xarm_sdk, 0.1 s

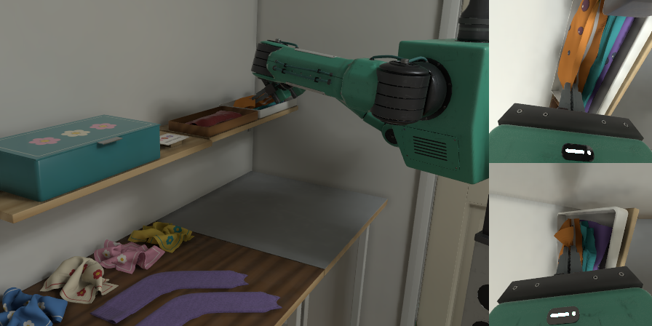R 890 -179 362, 83 11 -55, -46 -41 -79, 2. L 832 -33 363, 80 20 -56, -50 -29 -82, 2. Base. Camera -526 1200 689, 72 -63 -30, -65 -76 3
right.set_servo_cartesian([890.5, -179.1, 362.2, -124.8, -16.6, -70.9])
right.set_gripper_position(18)
left.set_servo_cartesian([832.5, -33.0, 363.3, -124.6, -7.7, -70.4])
left.set_gripper_position(18)
base.move(0.0, 0.0, 0.0)

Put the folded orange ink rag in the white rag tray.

right.set_servo_cartesian([890.3, -179.2, 362.6, -124.8, -16.5, -70.6])
right.set_gripper_position(134)
left.set_servo_cartesian([832.5, -32.5, 363.2, -124.3, -8.0, -70.2])
left.set_gripper_position(134)
base.move(0.0, -0.1, 0.0)
